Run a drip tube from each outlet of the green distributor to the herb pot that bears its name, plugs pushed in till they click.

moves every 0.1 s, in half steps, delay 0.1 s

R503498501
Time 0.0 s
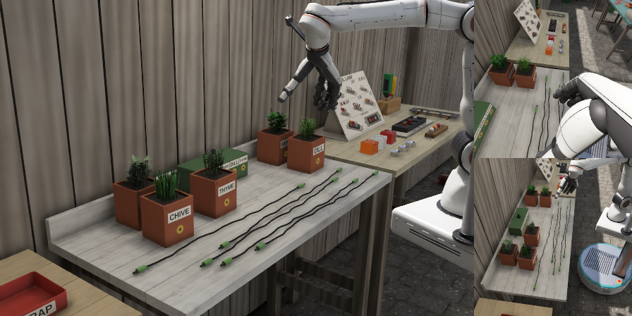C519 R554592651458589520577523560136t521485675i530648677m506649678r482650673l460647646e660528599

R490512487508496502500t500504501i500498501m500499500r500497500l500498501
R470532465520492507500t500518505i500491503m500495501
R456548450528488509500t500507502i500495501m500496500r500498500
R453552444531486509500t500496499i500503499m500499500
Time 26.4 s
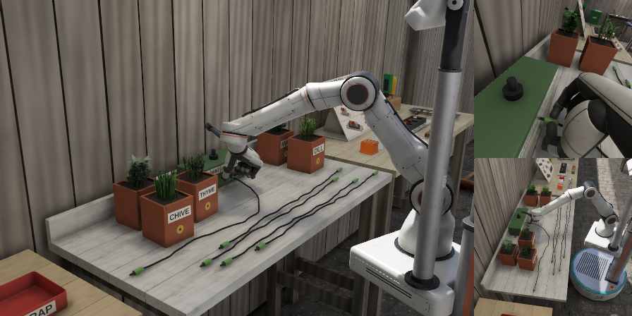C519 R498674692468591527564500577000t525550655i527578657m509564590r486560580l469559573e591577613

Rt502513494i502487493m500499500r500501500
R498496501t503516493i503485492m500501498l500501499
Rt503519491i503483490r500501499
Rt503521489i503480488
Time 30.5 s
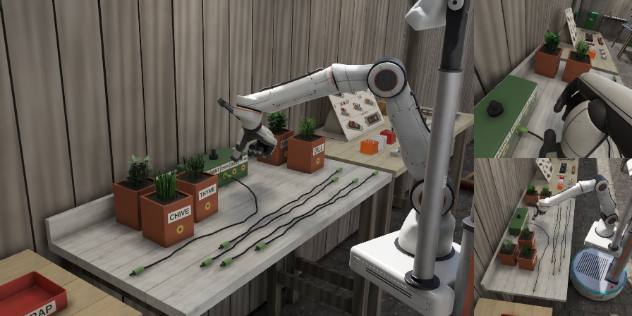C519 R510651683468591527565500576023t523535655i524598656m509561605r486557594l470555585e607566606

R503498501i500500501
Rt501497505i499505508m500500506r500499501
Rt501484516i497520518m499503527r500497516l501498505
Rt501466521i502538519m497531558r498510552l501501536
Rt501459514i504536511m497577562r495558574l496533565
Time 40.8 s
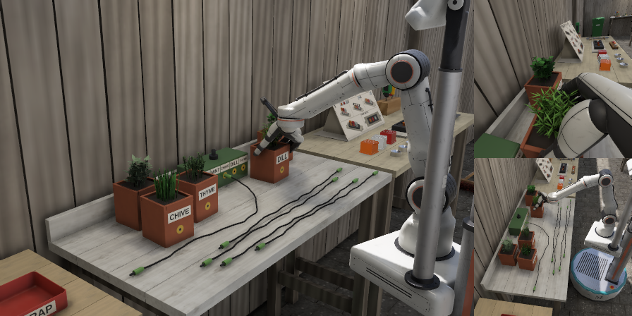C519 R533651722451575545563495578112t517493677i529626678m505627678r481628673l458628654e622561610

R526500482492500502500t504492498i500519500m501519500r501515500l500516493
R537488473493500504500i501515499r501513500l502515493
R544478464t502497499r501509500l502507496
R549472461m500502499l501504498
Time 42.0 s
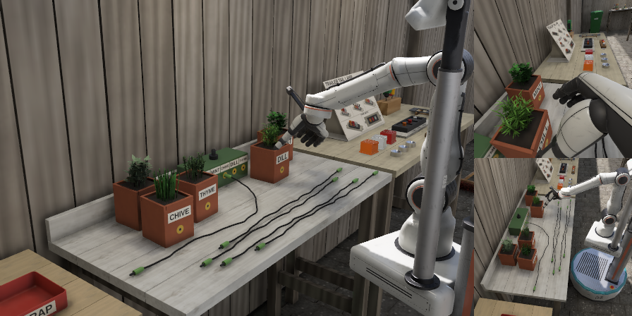C519 R552642706449575541563500578136t521487676i530646677m505646678r482647673l460646647e644557593

hold
R504498500
hold
hold
R502498499
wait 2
Rm500498500
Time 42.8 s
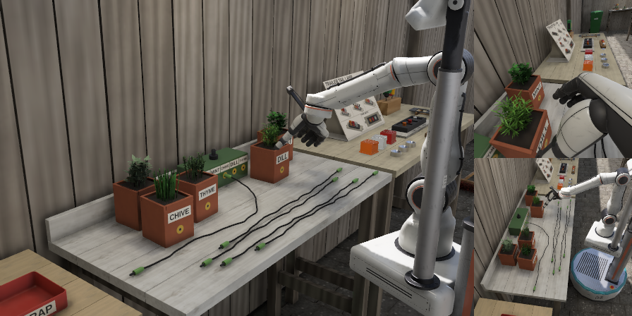C519 R553642706449575541563500578136t521487676i530646677m505646678r482647673l460646647e644557593

Rt500499500i497501500m500479499r500489501l500497501
Rt501498499i495501499m501437477r500448492l502473508
Ri493502499m502428449r502421461l508429496
Rt501499500m503448435r504431428l510416457
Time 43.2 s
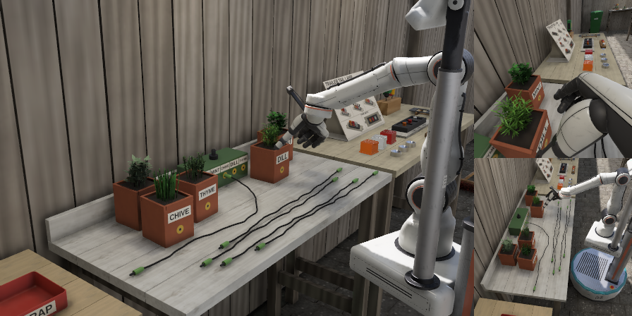C519 R553642706449575541563500578115t521485675i526647677m506596664r482607669l462625653e644557593

Rt500499500m502480455r504468439l507447433
Rr501493470l503486451
Rl500502479
Rr500500497l500501495
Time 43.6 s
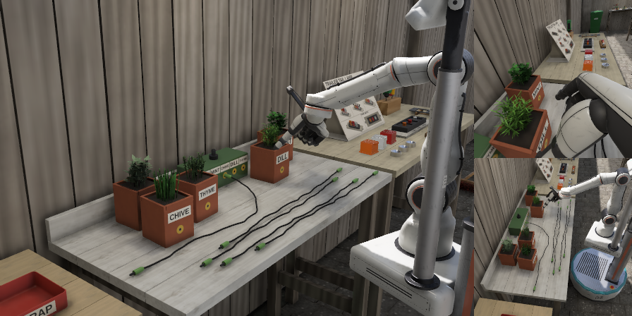C519 R553642706449575541563500578100t522484675i522649676m509562606r486556600l470554590e644557593

R508502502500506500500t499506502i499495502m500500499r500501494l500501496
R517510506497516499500t499512502i499489502
R524516509495524499500t500511501i500488501
R527520510493526500500t500511500i500491500
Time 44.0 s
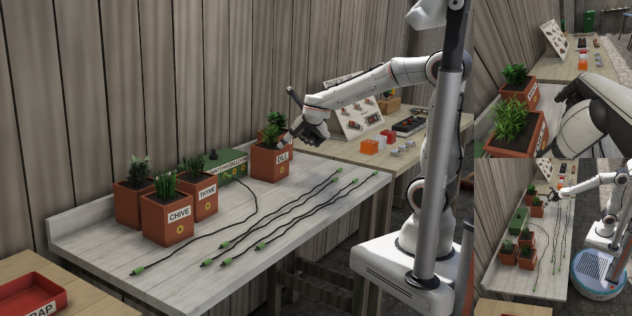C519 R555643707452576544569501573085t521493677i521638679m509562605r486557594l470556585e643557594

R527518510493526500500t500509499i500494498
R528518511495528499500t500511500i500492499
R526518512493526497500t500511500i500489500
R525518511492526498500t500512500i500488500
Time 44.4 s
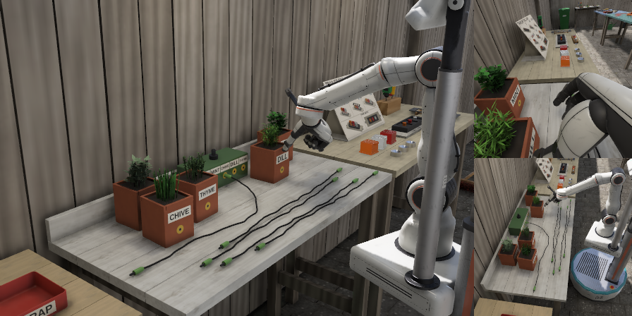C519 R562648710464579549583504555064t521508677i521625678m509562605r486557594l470556584e636558599

R525516511493526500500t500510500i500488500
R528518511495526499500t500509498i500488492
R528518511495526499500t500509493i500488485
R526518512495526499500t501510485i502489481
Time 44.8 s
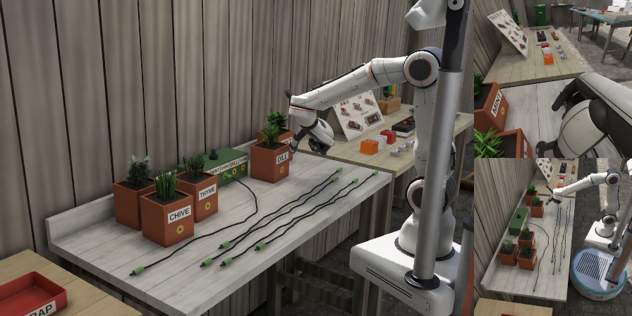C519 R568652712472581551591506540044t521520675i522609673m509562605r486557594l470556584e632558603

R526516512495528499500t501507485i502491487
R526518512495528499500t500503492i501497494
R525518511493526500500t501506492i500498499
R528518511492526498500t501505494
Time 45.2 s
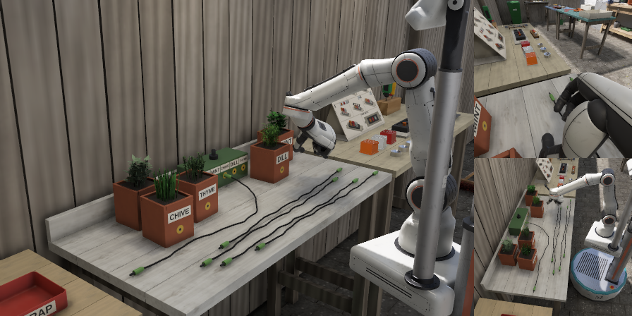C519 R574656715484584552598507520030t522530660i523599656m509562605r486557594l470556584e625560609

R526516512493526497500
R526518512495526499500t500502499
R526518512495526499500t500499502i501497499
R529516513493526500500t500501500i500499500
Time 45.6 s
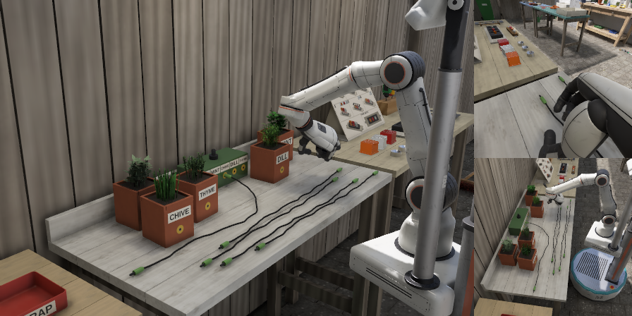C519 R580660717494587550600506500024t523535655i524598657m509562605r486557594l470556584e620563615

R529516513493526500500
R526518512495526499500
R526518512495526499500
R527518514495526499500
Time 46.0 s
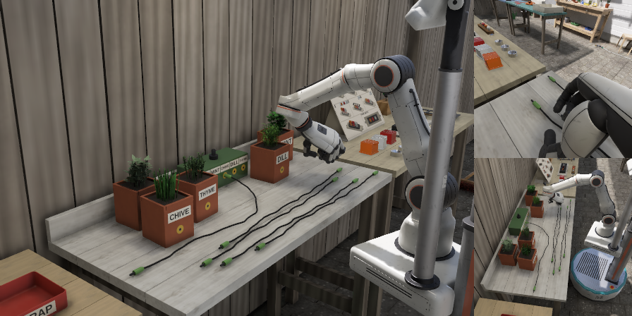C519 R586664720505589545598505480023t523535655i524597657m509562605r486557594l470556584e615567623

R527516514495526499500
R526518512493526500500
R529518513493526500500
R529518513495526499500
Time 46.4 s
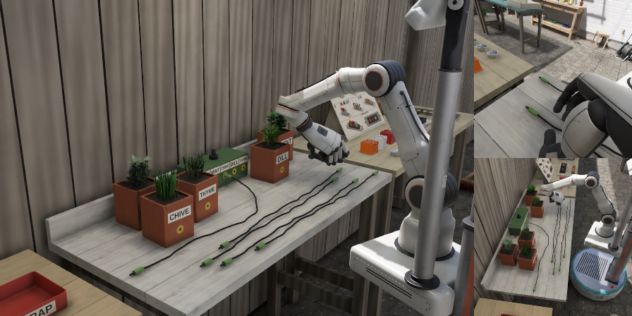C519 R592669723514591539592503461023t523535655i524597657m509562605r486557594l470556584e612571631

R527516514495526499500
R527516514495526499500
R522514510496520500500
R512506504
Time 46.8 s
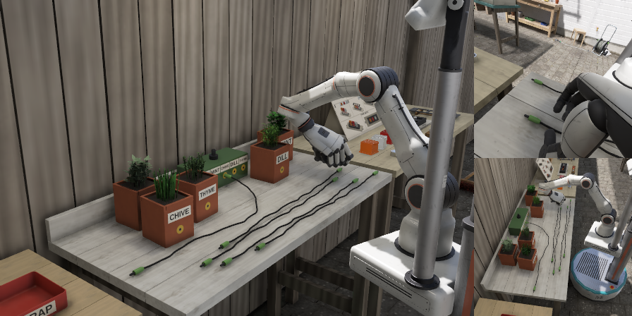C519 R598673726522592531582500443023t523535655i524597657m509562605r486557594l470556584e610578640

hold
hold
hold
R515516514499502498500t501505500i501495500
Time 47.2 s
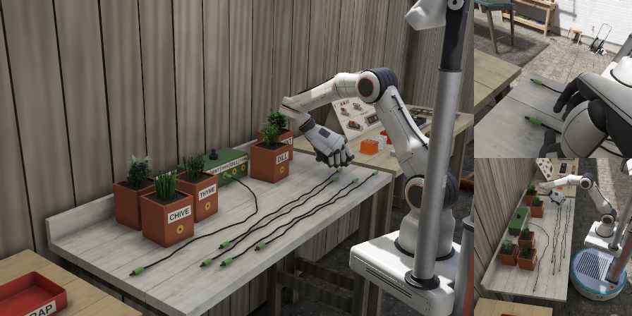C519 R599673726522593531581500442023t523535655i524597657m509562605r486557594l470556584e610579642

R528532527497502495500
R529540529497502495500i501495500
R520536521t500502500
R513528511t500502500
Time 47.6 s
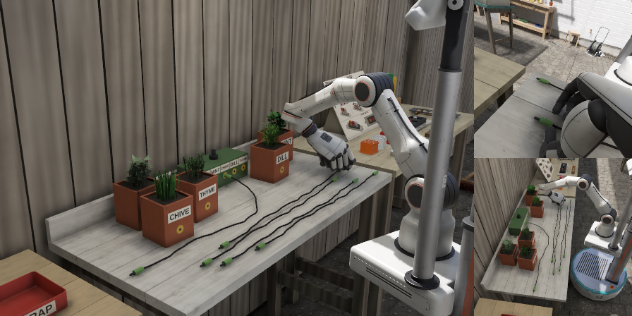C519 R604680731525593528580497441016t524540655i525592657m509562605r486557594l470556584e609583647

R507520503500500500500t500499500i500498499
R501510497t501505498i501492497m500500497r500501497l501500498
R501506497t500500501i500498499m500501500r500501500l501500500
Ri499502501m500500501r500500501
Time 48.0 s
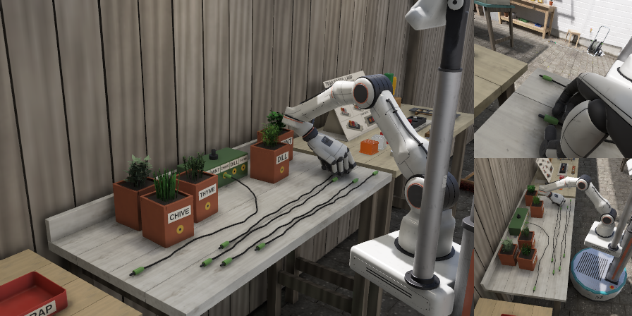C519 R604683732525593529580497441010t525543653i526587655m509562603r486557592l470556583e609585649

Rt499499502
Rt499501502i500498501m500500501
Rt499504501i500495500
R502502499t499505501
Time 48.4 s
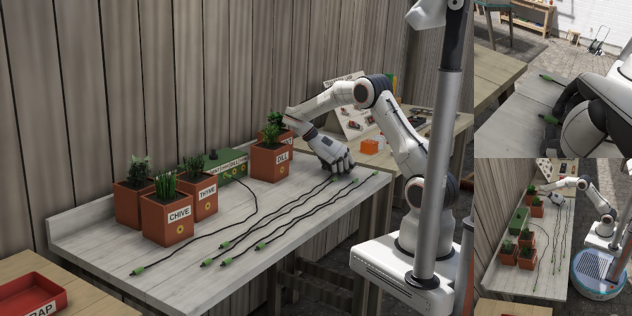C519 R604683732525593529580497441011t525543654i525589657m509562605r486557594l470556584e609585649

Ri500495500
Rt499503500i501495500
Rt499503500i500495500
Ri500494500
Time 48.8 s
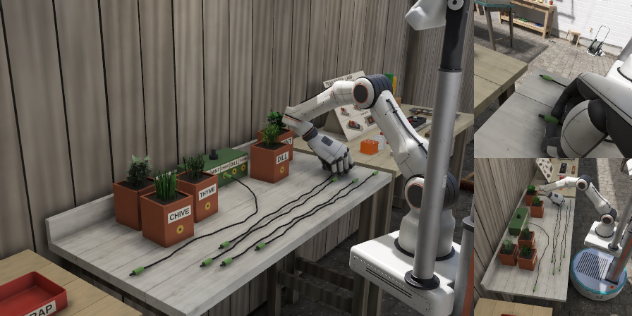C519 R604683732525593529580497441003t525548654i526582657m509562605r486557594l470556584e609585649

Rt499503500i500494499
Rt499504500i500499499
Rt500502499i501497498m500500499r500500499
Rt500505497i501494496m500500496r500500496l500500497
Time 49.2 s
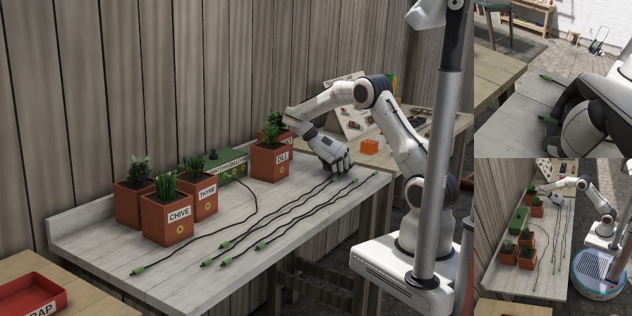C519 R604683732525593529580497441000t525550655i526580657m509562605r486557594l470556584e609585649

Rt501507496i502491495m500500495l501500496
Ri501492496m500500495r500500496
R502498496t500508498m500500495r500500496l501501496
R502488496m500500496r500500496
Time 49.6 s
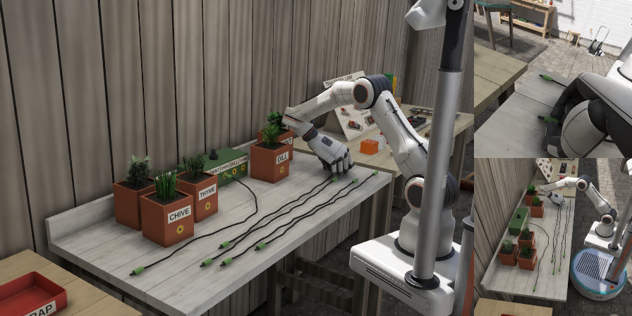C519 R604683732525593529580497441000t525550653i526578656m509562599r486557589l470556580e609585649

R501474497t500507498i501494498m500500496r500501496l500501497
R498450497500498500500t501504499i501496499m500500496r500501496l500501497
R490432492500494500500t501503499i501497499m500500496r500501496l500501497
R468424477501486502500i501496498m500501496r499501496l500501497
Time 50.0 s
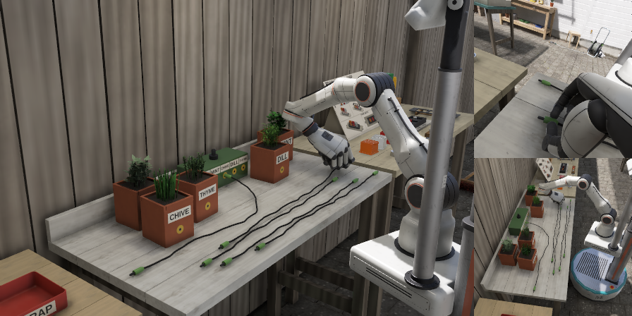C519 R604676732525593529581497442000t525550654i526579657m509562594r486557584l470558576e610583647

R446428460499478503500t501505498i501495498m500501497r499501497
R431428451500474504500t501506497i501494497m500502498r499502498l500501498
R430434449499472505500i501493497
R424440447499468505500t501507497i501493496m500501499r500502499l500501499
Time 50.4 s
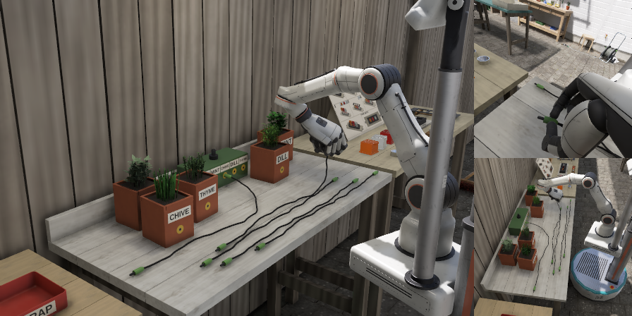C519 R591660723516593532590499456000t525550654i527579657m509564590r486559580l469559573e610575636

R424450447499468505500t501508496i501492495r500502499
R420458445499468505500i501492496
R418464444499466505500t501510496i501491496
R416470441500464507500
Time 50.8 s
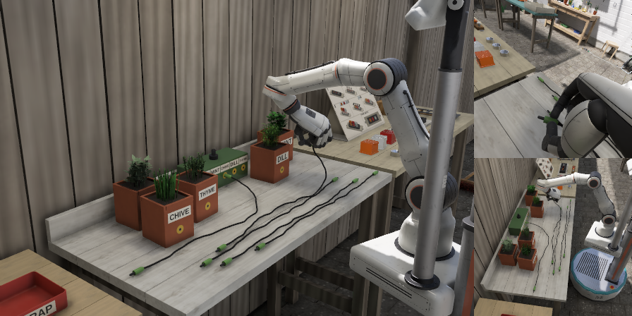C519 R573650712505594534598502480000t525550654i526578657m509564589r486561580l469560572e611569625

R417474440498464508500
R416480441498464508500
R414488442498464508500
R414496442498464508500
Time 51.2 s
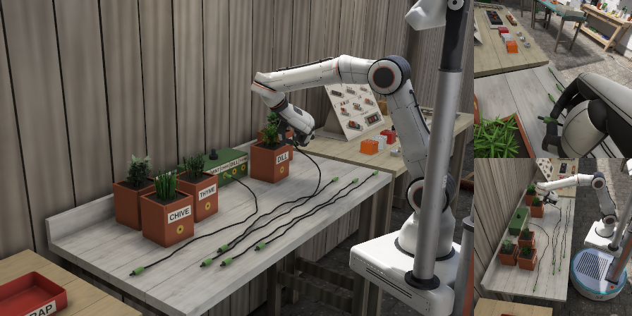C519 R553645699492594533600507507000t525550654i526578657m509564589r486561580l469560572e611566616

R414504442498464508500
R415512444498464508500
R415518444499462510500
R416524445499462510500
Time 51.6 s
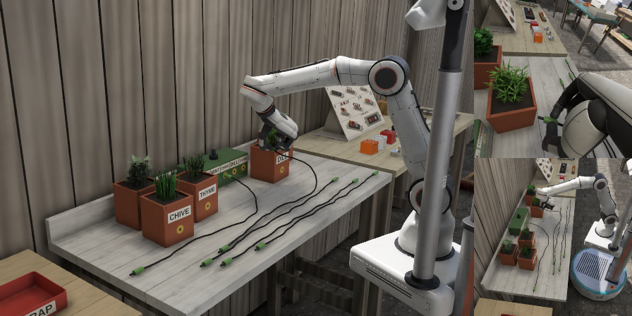C519 R533647686479594528594511533000t525550654i526578657m509564589r486561580l469560572e609565610

R417528447498464508500
R420536448498466508500
R421544450498466508500
R425552452498466508500
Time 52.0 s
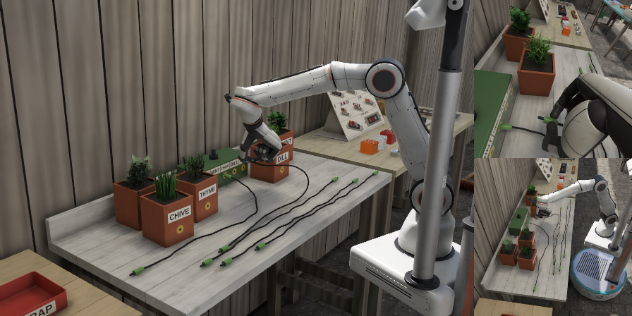C519 R514654674469593520581515556000t525550654i526578657m509564589r486561580l469560572e606566607

R428560454498468508500
R433564458499472510500
R437566461498474508500
R462542476499482505500
